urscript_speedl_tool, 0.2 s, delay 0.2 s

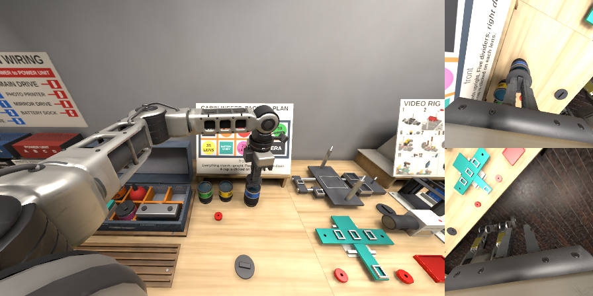R 451 235 -23, 0 100 0, 85 0 -52, 22. L 111 367 365, 0 100 0, 16 0 -99, 11. Base. Head 31 34. Camera 507, 0 57 82, 100 0 0

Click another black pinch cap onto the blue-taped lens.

speedl(in_tool([0.000, 0.000, 0.000, 0.00, 0.00, 0.00]), a=5) # right
rq_move(203) # right
speedl(in_tool([-0.001, 0.004, 0.035, 0.00, 0.00, 0.00]), a=5) # left
rq_move(254) # left
set_base([0.000, 0.000, 0.00])
set_head([0.00, 0.00])
